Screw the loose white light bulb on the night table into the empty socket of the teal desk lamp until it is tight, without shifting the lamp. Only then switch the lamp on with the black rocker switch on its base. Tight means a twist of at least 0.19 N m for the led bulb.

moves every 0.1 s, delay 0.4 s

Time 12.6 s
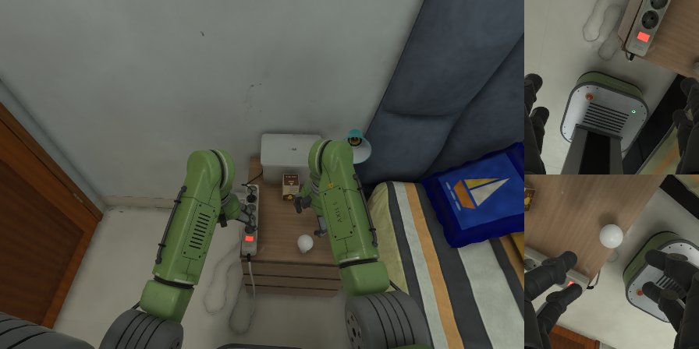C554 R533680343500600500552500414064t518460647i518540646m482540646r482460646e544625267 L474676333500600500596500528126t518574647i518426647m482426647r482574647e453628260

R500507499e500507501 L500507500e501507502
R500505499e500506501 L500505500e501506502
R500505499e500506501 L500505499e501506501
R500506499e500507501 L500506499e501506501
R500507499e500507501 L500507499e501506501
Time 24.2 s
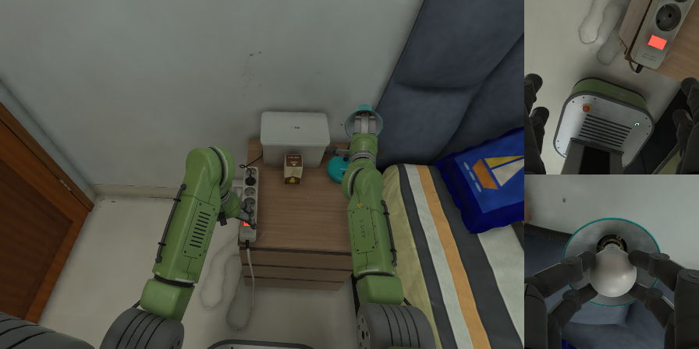C554 R572652401527522594487404526029t519478646i518524646m482524646r482478646e549633265 L474674333500600500596500528126t518574647i518426647m482426647r482574647e453628261

R500499499514512550500i501488497m501488497r501511497
R500499499515513552500i501488497m501488497r501511497
R500499499515513552500i501488497m501488497r501511497
R500499499515512552500i501488497m501488497r501511497
R500499500515512552500i501488496m501488497r501512496
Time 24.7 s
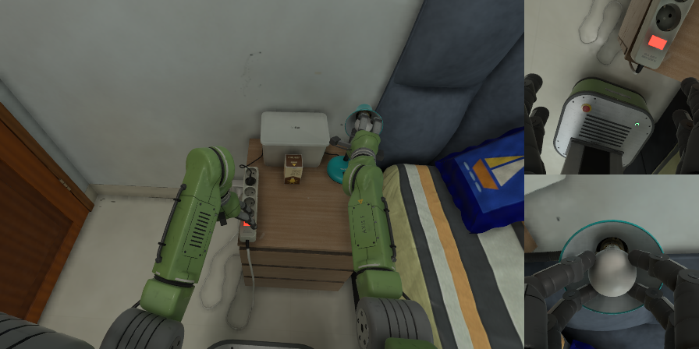C554 R573653403527523594528405515029t519478646i518523646m482523646r482478646e550634267 L474674333500600500596500528126t518574647i518426647m482426647r482574647e453628261

R500499499515513552500i501488496m501488496r501512496
R500499499515513552500i501488496m501488496r501512496
R500499499515513552500i501488497m501488497r501511497
R501499499515513552500i501488497m501489497r501511497
R501499499515512552500i501488497m501489497r501511497
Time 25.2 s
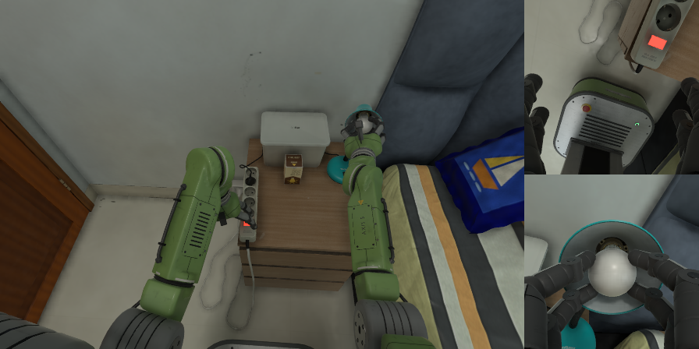C554 R573653403527523594593469481029t519478646i518523646m482523646r482478646e550638267 L474674333500600500596500528126t518574647i518426647m482426647r482574647e453628261

R501499499515512552500i501488496m501488497r501512496
R500499499515513552500i501488496m501488497r501512496
R500499499515513553500i501488496m501488497r501512496
R500499499515513553500i501488496m501488496r501512496
R501500499515513552500i501488496m501488496r501511496
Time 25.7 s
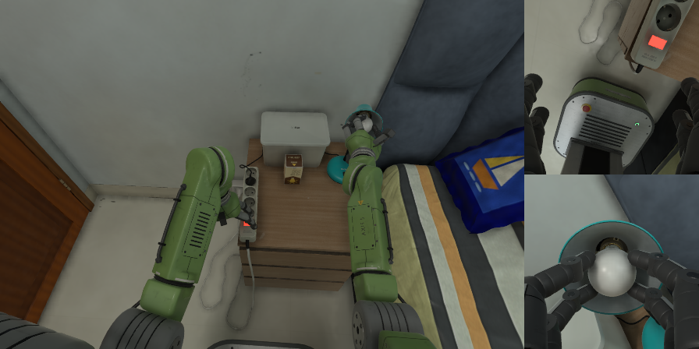C554 R573653403527523594570562465029t519478646i518523646m482523646r482478646e550640267 L474674333500600500596500528126t518574647i518426647m482426647r482574647e453628261

R501500499515513552500i501488496m501488496r501511496
R500499499515512552500i501489497m501489497r501511497
R500499499515512552500i501489497m501489497r501512497
R500499499515513552500i501489497m501489497r501512497
R500500499515513553500i501488496m501489496r501512496
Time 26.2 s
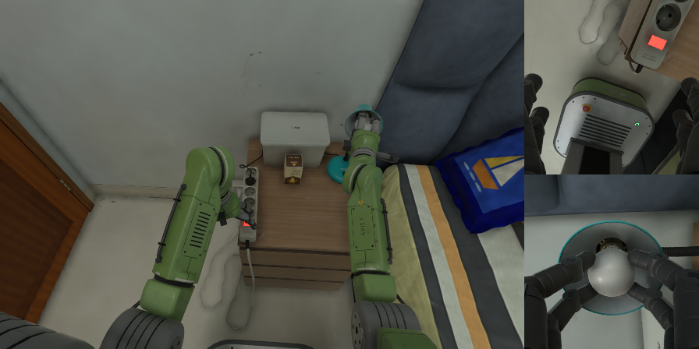C554 R573653403527523593480596482029t519478646i518523646m482523646r482478646e550642267 L474674333500600500596500528126t518574647i518426647m482426647r482574647e453628261

R500500499515512553500i501488496m501488496r501511496
R500499499515512552500i501488496m501488496r501511496
R500499499514512552500i501488496m501488497r501511496
R500499500514513552500i501488496m501488497r501511497
R500499499515513553500i501488496m501488497r501511497
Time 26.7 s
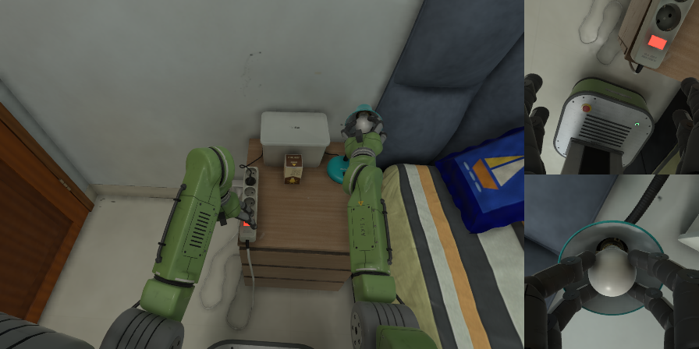C554 R573653403527522594409539517029t518478646i518523646m482523646r482478646e550643268 L474674333500600500596500528126t518574647i518426647m482426647r482574647e453628261

R500499499514512549500i501488496m501488497r501511497
R500499499509507531500i501488496m501488496r501511496
Ri501488496m501488496r501511496
R500499499501501502500i501488496m501488496r501511496
Ri501488497m501488497r501511497
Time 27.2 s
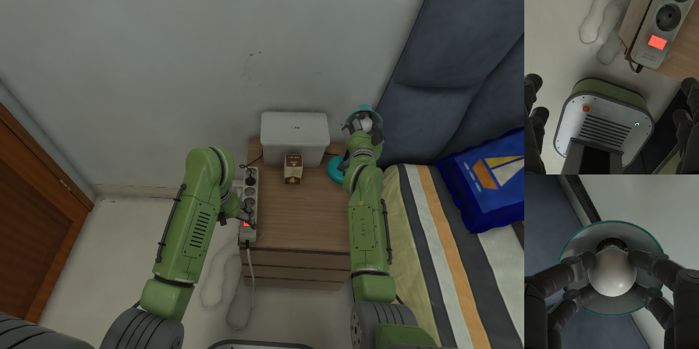C554 R573653403527523594424445535029t518478646i518523646m482523646r482478646e550644268 L474674333500600500596500528126t518574647i518426647m482426647r482574647e453628261

R500499499500500500500i501488497m501488497r501511497
Ri501488497m501488497r501511497
Ri501488496m501488496r501511496
Rt500507497i501491497m501491497r501508497
R500499499500500501500t500502499i500497499m500497499r500503499
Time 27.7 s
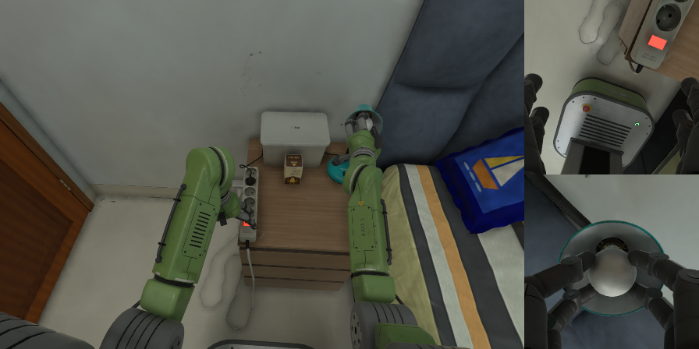C554 R573653403527522594438430535029t518478646i518523646m482523646r482478646e550644268 L474674333500600500596500528126t518574647i518426647m482426647r482574647e453628261

R500499499501501502500t500499500i500501500m500501500r500499500
R500499499500500501500t500499500i500501500m500501500r500499500
R500499499499499495500t500498500i500502500m500502500r500498500
R500499499494495478500t500498500i500502500m500502500r500498500
R499499499489491461500t500497500i500503500m500503500r500497500
R499499499486488452500
R499499498486488450500i500501500m500501500
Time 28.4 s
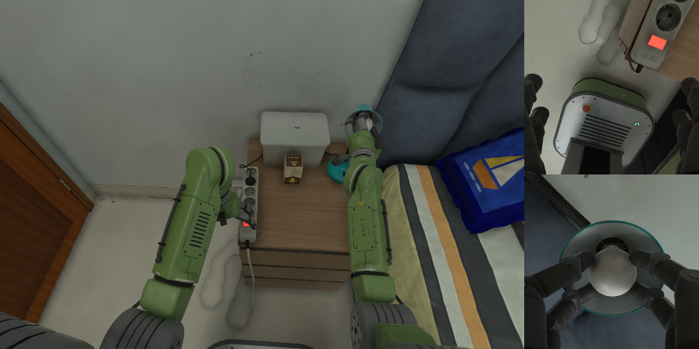C554 R573653403527523594439429535032t519477646i518525647m482525646r482477646e550644268 L474674333500600500596500528126t518574647i518426647m482426647r482574647e453628261

R500499498486488450500t500499500r500499500
R500499498486488450500r500499500
R500498499486488450500
R500500499486488450500t500499500
R499499499486488450500
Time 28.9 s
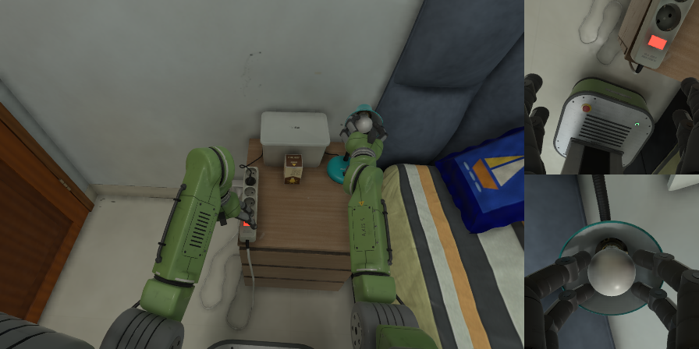C554 R573653403527523594405489530039t519473646i518528647m482528646r482473646e550643267 L474674333500600500596500528126t518574647i518426647m482426647r482574647e453628261

R500499499486488450500
R500499499486488450500
R500499500486488450500
R499499500486488450500
R500499499486488450500
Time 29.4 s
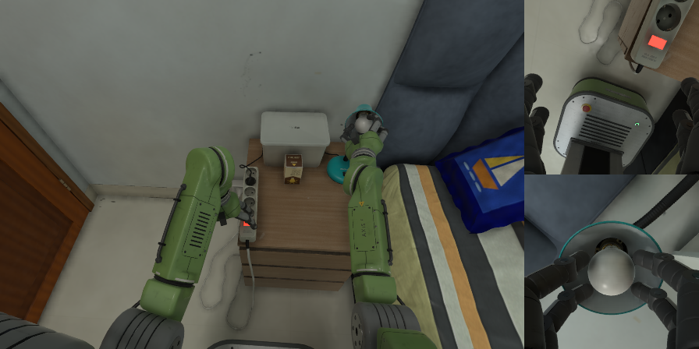C554 R573653403527523594433574501040t519472646i518528647m482528646r482473646e550642267 L474674333500600500596500528126t518574647i518426647m482426647r482574647e453628261

R500499499486488450500
R500499499486488451500
R500499499486488451500
R500499500487488450500
R500500499486488450500
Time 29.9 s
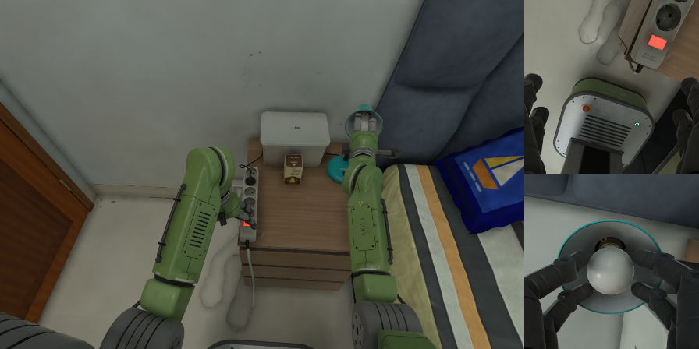C554 R573653403527523593520594471040t519472646i518528647m482528646r482473646e550641267 L474674333500600500596500528126t518574647i518426647m482426647r482574647e453628261

R500499499486488450500
R500499499486488450500
R500499500486488450500e500498501
R500499500486488450500
R500499500486488451500
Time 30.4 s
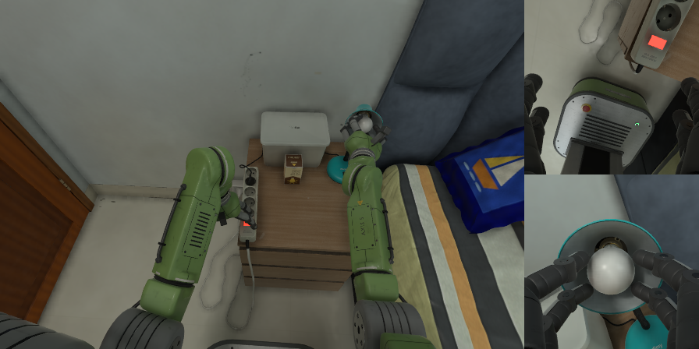C554 R573653403528523593589531466040t519472646i518528647m482528646r482473646e550638267 L474674333500600500596500528126t518574647i518426647m482426647r482574647e453628261

R500499500486488451500
R500499501486488450500
R500500501486488450500
R500499501487489454500t500502500i500497500m500497500r500502500
R500500499492493472500t500504500i500495500m500495500r500504500
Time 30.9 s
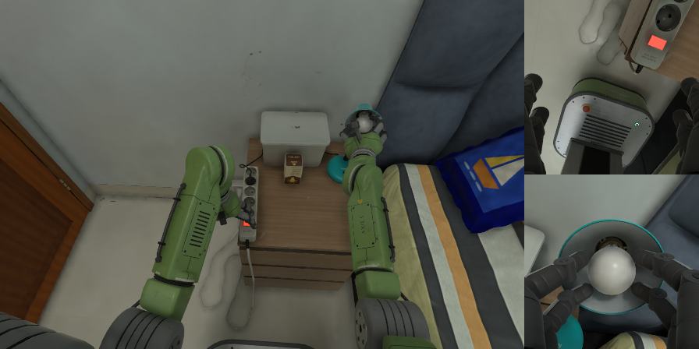C554 R573652403527522594580441490040t519472646i518528647m482528646r482473646e550635267 L474673333500600500596500528126t518574647i518426647m482426647r482574647e453628261

R500499499i500495500
R500499499500500502500t500504500i500495500m500499500r500504500
R500499500502502507500t500499500i500499500m500499500r500500501
R500500500507506523500t500503499i500494498m500494498r500505499
R500499500512510540500t500507498i500489497m500488497r500510497
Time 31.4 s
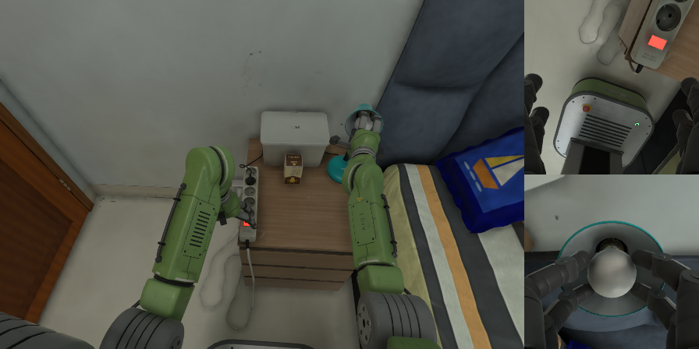C554 R573653404527522594514403519036t519474646i518526647m482526647r482474646e550630268 L474673333500600500596500528126t518574647i518426647m482426647r482574647e453628261

R500499500514512549500t500508498i500488496m500487496r500512496
R500499499514512550500t500508498i500487496m500486496r500513496
R500500499514512550500m500487496
R500500499515512551500
R500500499515512551500
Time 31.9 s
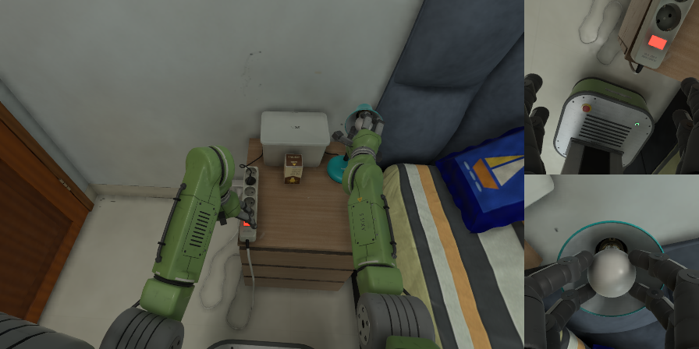C554 R573652404527522594545411508032t519476646i518523646m482524646r482476646e550632268 L474673333500600500596500528126t518574647i518426647m482426647r482574647e453628261

R500499500514512550500
R500499500514512550500
R499499499515512550500
R500499499515512550500
R500499500514512551500
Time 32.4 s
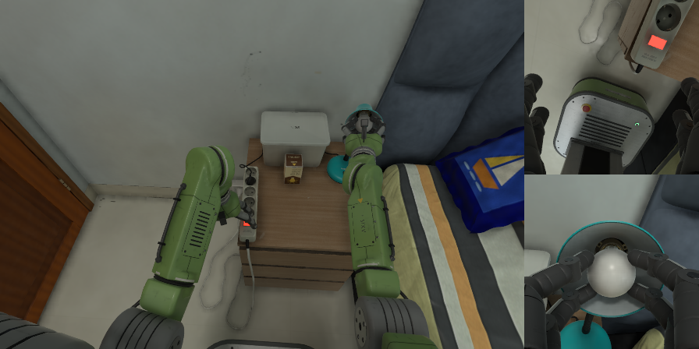C554 R573653404527522594596484476030t519477646i518523646m482523646r482477646e550637268 L474673333500600500596500528126t518574647i518426647m482426647r482574647e453628261

R500499500514512551500
R499499499514512550500
R499499499514513550500
R500499500514513551500
R500499500515512551500
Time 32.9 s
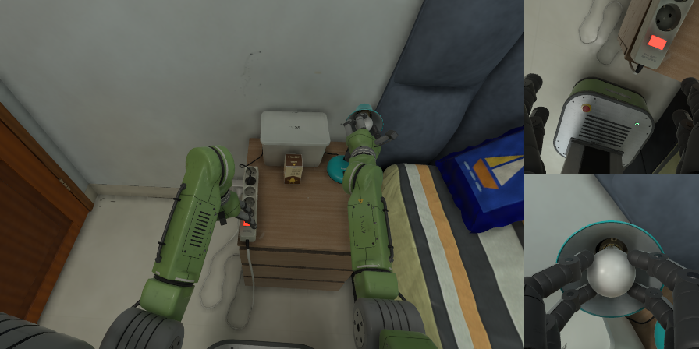C554 R573653404527522594561571465030t519477646i518523646m482523646r482477646e550639268 L474673333500600500596500528126t518574647i518426647m482426647r482574647e453628261

R500499499515512551500
R500499499514512550500
R500500500514512550500
R500500499514512551500
R500499499514512551500
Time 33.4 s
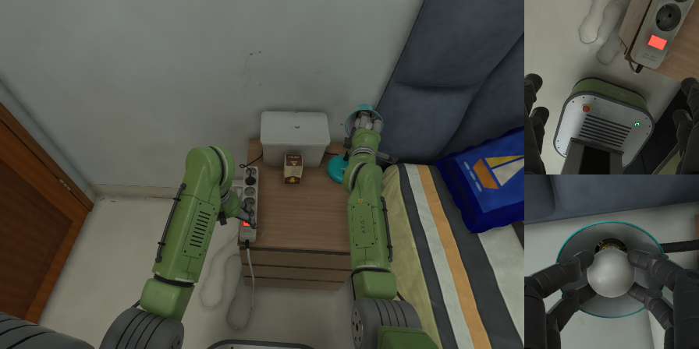C554 R573653404527523594472595485030t519477646i518523646m482523646r482477646e550641268 L474673333500600500596500528126t518574647i518426647m482426647r482574647e453628261

R500500500514512551500
R500500500515512551500
R500500499514512550500
R500500499514512550500
R500500500514512551500
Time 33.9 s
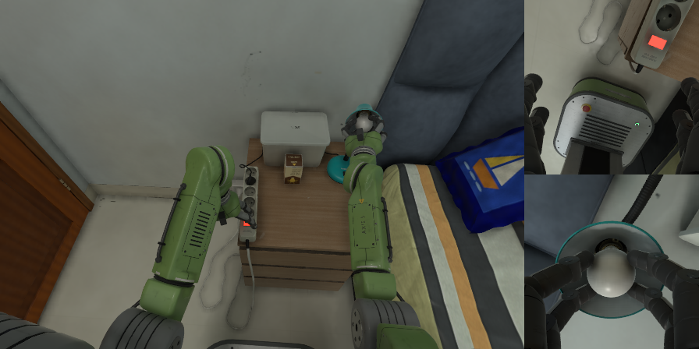C554 R573653404527523594408534518030t519477646i518522646m482523646r482477646e550642269 L474673333500600500596500528126t518574647i518426647m482426647r482574647e453628261

R499500499513511547500
R499500499508507530500
R500500499503503512500
R500500499
hold
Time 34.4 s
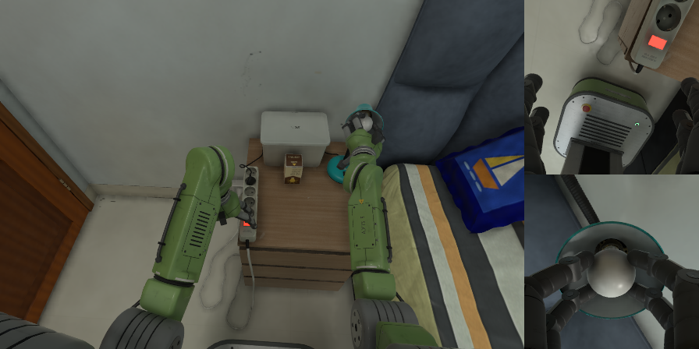C554 R573653404527522594426443535030t519477646i518522646m482523646r482477646e550643269 L474673333500600500596500528126t518574647i518426647m482426647r482574647e453628261

Rt499506498i500491497m500491497r500509497
R500500499501500501500t500502499i500497499m500497499r500503499
R499500499501501502500t500499500i500501500m500501500r500499500
R499500500500500500500t500499500i500501500m500501500
R499499500498499495500t500498500i500501500m500501500r500498500
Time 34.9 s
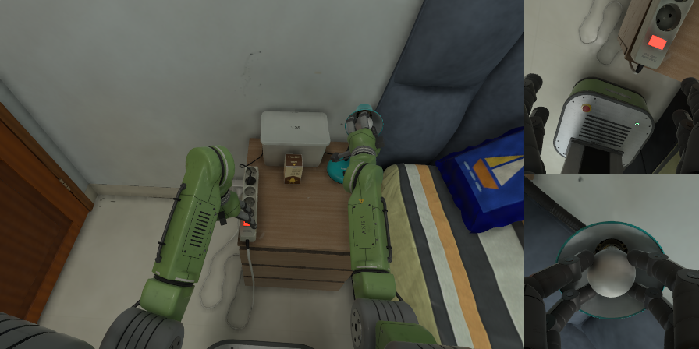C554 R573653404527523594446423534030t519477646i518522646m482523646r482477646e550643269 L474673333500600500596500528126t518574647i518426647m482426647r482574647e453628261

R500499499494495479500t500497500i500502500m500502500r500498500
R500499499489491461500t500498500r500498500
R500498498487488452500
R499498498486488451500
R500499498486488451500i500501500
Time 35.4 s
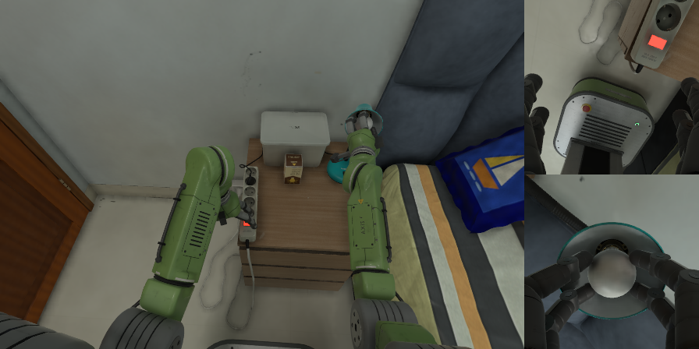C554 R573653404527523594442426535034t519475646i518525646m482526646r482475646e550643269 L474673333500600500596500528126t518574647i518426647m482426647r482574647e453628261

R500498499486488451500t500499500i500502500r500499500
R500498499486488451500
R499499499486488450500m500501500
R499499499487488450500
R500499499487488451500e500501501
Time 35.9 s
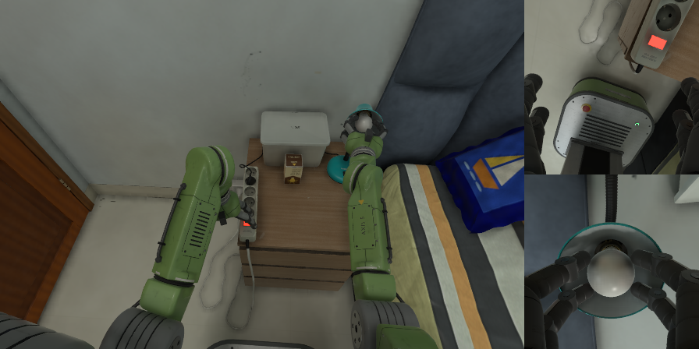C554 R573653404527523594404506526037t519473646i518527646m482527646r482473646e550643268 L474673333500600500596500528126t518574647i518426647m482426647r482574647e453628261

R500500499486488451500
R500499499486489451500
R500498499486488451500
R500499499486488451500
R500499499487488450500
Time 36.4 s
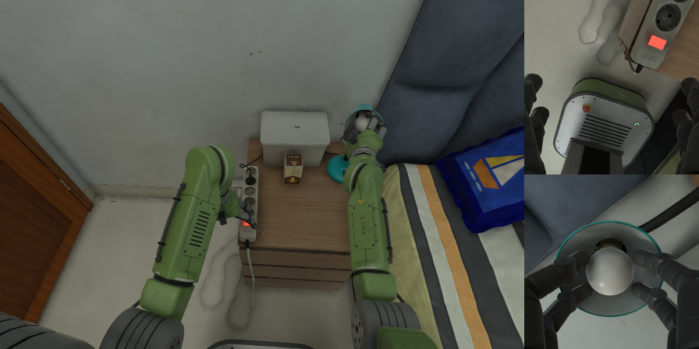C554 R573652404527523594444583496040t519472646i518528647m482528646r482472646e550641268 L474673333500600500596500528126t518574647i518426647m482426647r482574647e453628261

R500500499487488450500
R500499500486488451500
R500499500486489451500
R500498499486488451500
R499499499486488451500
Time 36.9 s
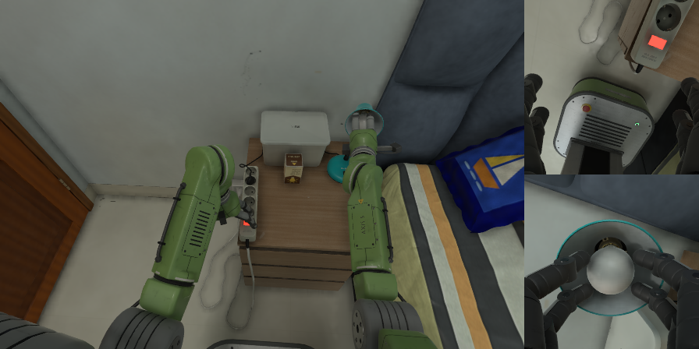C554 R573652404527522594533589469040t519472646i518528647m482528646r482472646e550640268 L474673333500600500596500528126t518574647i518426647m482426647r482574647e453628261

R500499500486488451500
R500500500486488451500
R500500500486488451500e500496501
R500499500487488450500
R500499500487488451500
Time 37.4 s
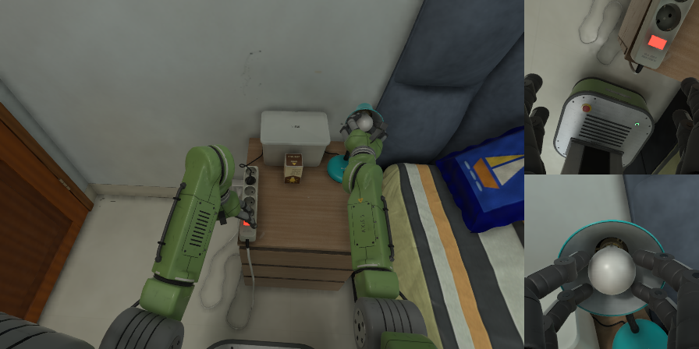C554 R573652404527523593593519468040t519472646i518528647m482528646r482472646e550638268 L474672333500600500596500528126t518574647i518426647m482426647r482574647e453628261

R500500500487489454500t499502500i500497500m500498500r500502500
R500499500492493472500t499504500i500495500m500496500r500504500
R500499500497498492500m500496500r500504500
R500499500500501502500t500504500i500501500m500501500r500504500
R500499500502502507500t500499500i500501500r500501500
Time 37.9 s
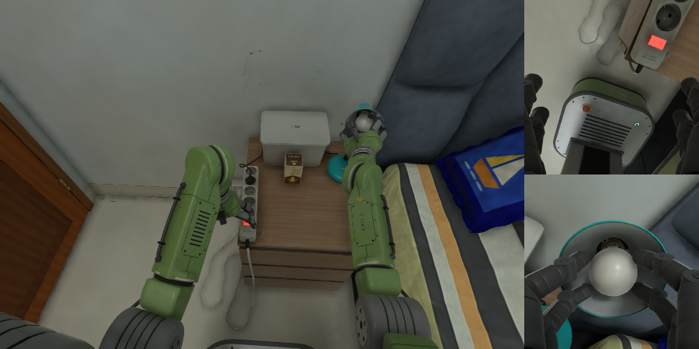C554 R573652404527522594574433494040t519472646i518528647m482528646r482472646e550635268 L474672333500600500596500528126t518574647i518426647m482426647r482574647e453628261

R500499500507505523500t500502500i500494499m500494499r500504499
R500499500512510542500t500505499i500487497m500488498r500508498
R500499499515512551500t500509497i500485495m500485496r500513496
R500500499515513552500i500487496
R500500499515513552500
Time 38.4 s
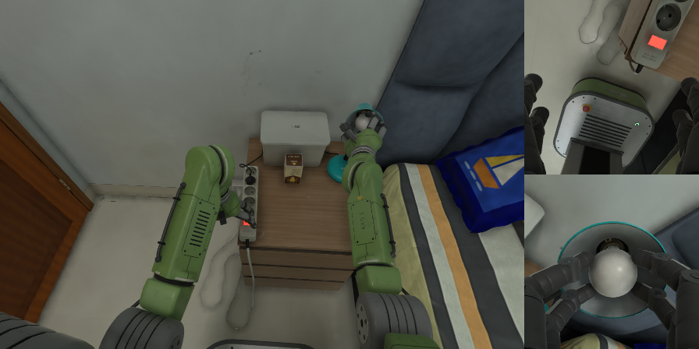C554 R573652404527523594568427498035t518475646i518527647m482527646r482476646e550633269 L474672333500600500596500528126t518574647i518426647m482426647r482574647e453628261

R500500499515513553500t500507498
R500500499515512553500
R500500499515512553500
R500500499515513552500
R500500499515513552500
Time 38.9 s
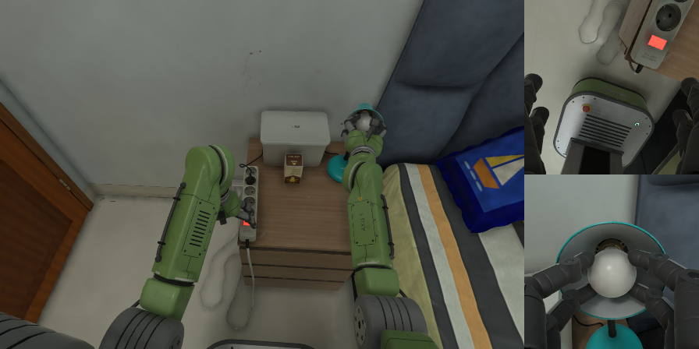C554 R573652405528522593594513469030t518477646i518523646m482524646r482477646e550637269 L474672333500600500596500528126t518574647i518426647m482426647r482574647e453628261

R500500499515513553500
R500500500515513553500
R500500500515513553500
R500500499515512553500
R500500499515512553500
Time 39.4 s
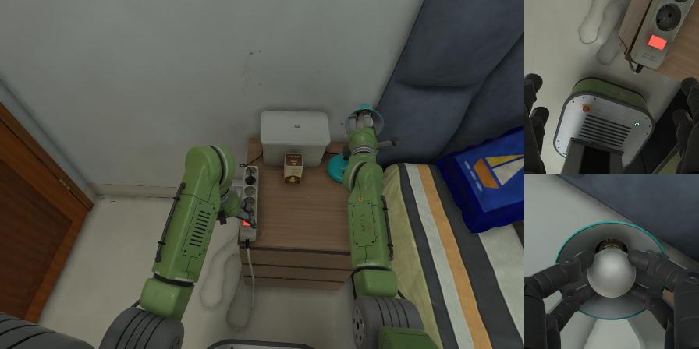C554 R573652405527522594533589469030t518477646i518523646m482523646r482477646e550640269 L474672333500600500596500528126t518574647i518426647m482426647r482574647e453628261

R500500500514513552500
R500500500514513553500
R500500499515512553500
R500500499515512552500
R500500500515513552500
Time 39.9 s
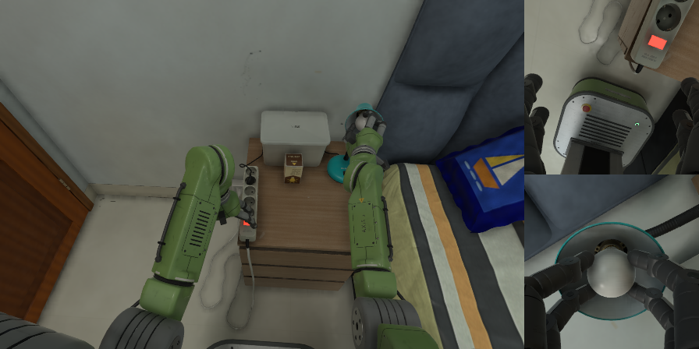C554 R574652405527522594439579499030t518477646i518523646m482523646r482477646e550641269 L474672333500600500596500528126t518574647i518426647m482426647r482574647e453628261

R500500500515513553500
R500500499514511550500
R500500499509507532500
hold
hold
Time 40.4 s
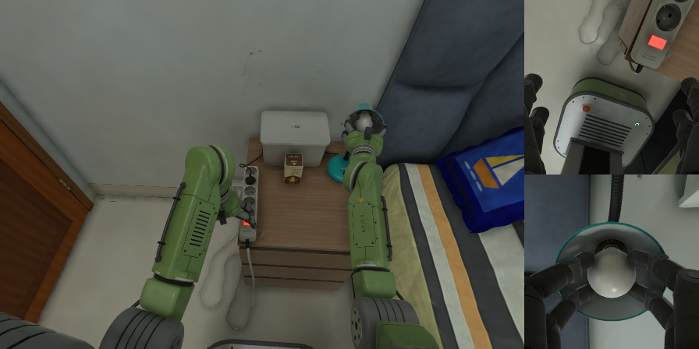C554 R574652405527522594405493530030t518477646i518523646m482523646r482477646e550642269 L474672333500600500596500528126t518574647i518426647m482426647r482574647e453628261

hold
R500500500502502508500
R500500500504503514500
R500500499503502511500
hold
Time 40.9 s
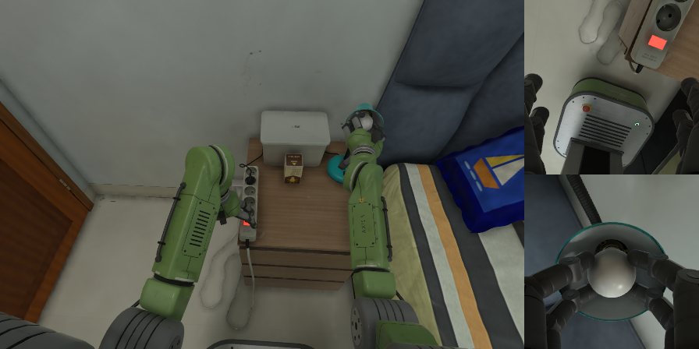C554 R574652405527522594417455534029t518477646i518522646m482523646r482477646e550643269 L474672333500600500596500528126t518574647i518426647m482426647r482574647e453628261

hold
R500500500500500499500t500506499i500492498m500491498r500509498
R500500500499500498500t500502499i500497499m500497499r500503499
R500499500499500497500t500499500i500501500m500501500r500499500
R500499499499499497500t500498500i500501500m500501500r500499500
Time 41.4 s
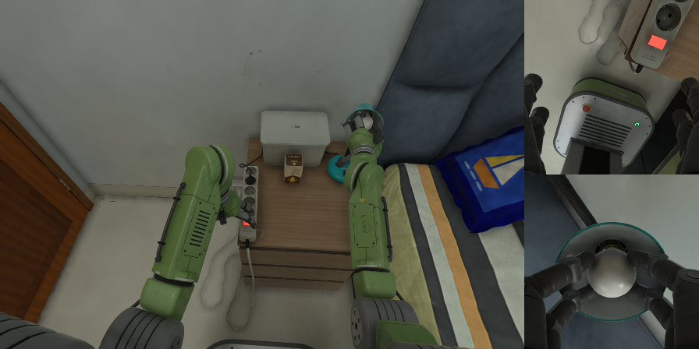C554 R574652405527522594425444535029t518477646i518522646m482524646r482478646e550643269 L474672333500600500596500528126t518574647i518426647m482426647r482574647e453628261

R498498494t500498500i500501500m500502500r500498500
R497496488t500498500i500502500m500502500r500498500
R494495480499500499500
R492497473496499498500t500498500i500503500r500498500
R492509472485496493500
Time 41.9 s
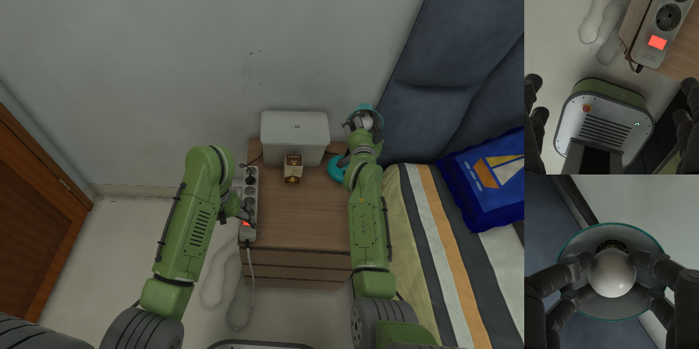C554 R573652404527523594422447535033t518476646i518524646m482526646r482476646e550643269 L474672333500600500596500528126t518574647i518426647m482426647r482574647e453628261

R493523476473491487500r500498500
R494536484466486485500m500501500
R496543492464483486500
R498546500468483489500
R500546505473484492500
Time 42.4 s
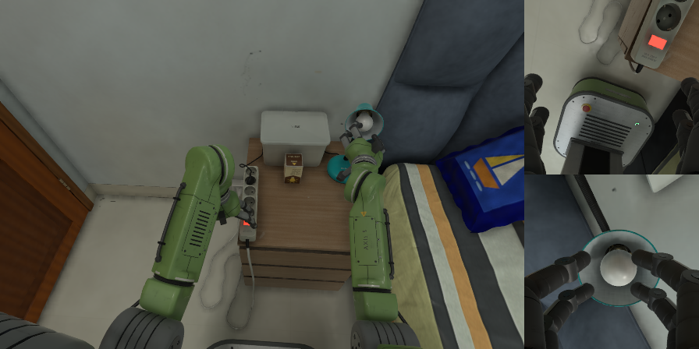C554 R570655393525535590418459539038t518473646i518527646m482527646r482473646e549645260 L474672333500600500596500528126t518574647i518426647m482426647r482574647e453628261

R501542508481488495500
R502534509489493497500
R502526508495497498500
R502518507
R501509504
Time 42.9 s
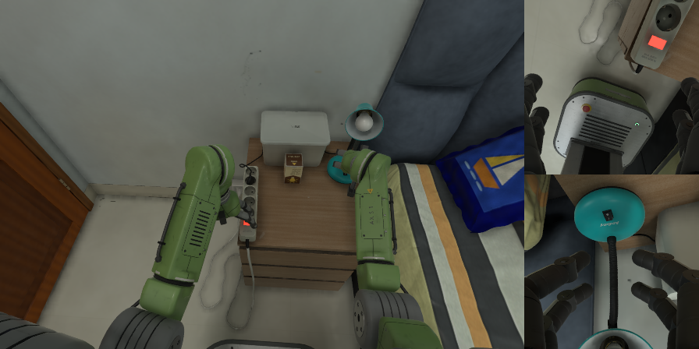C554 R568680391514575565403496525039t518473646i518528646m482528646r482472646e551640272 L474672333500600500596500528126t518574647i518426647m482426647r482574647e453628261

R500502501500500500500
hold
hold
Rt500500501
Rt500507502i500497502m500496502r500504502
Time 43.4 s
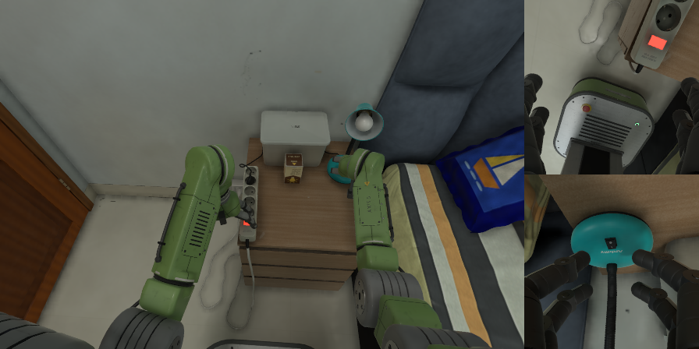C554 R569690394513579560402500521039t518473646i518528646m482528646r482472646e552637280 L474672333500600500596500528126t518574647i518426647m482426647r482574647e453628261

Rt500529502i500493506m500492507r500508507
Rt500549495i500489508m500488509r500512509
Rt500558482i500485506m500486506r500515506
R500499499i500486503m500486502r500514502
Rt500523486i500485500m500491500r500509500
Rt500513491i500489500m500497500r500503500
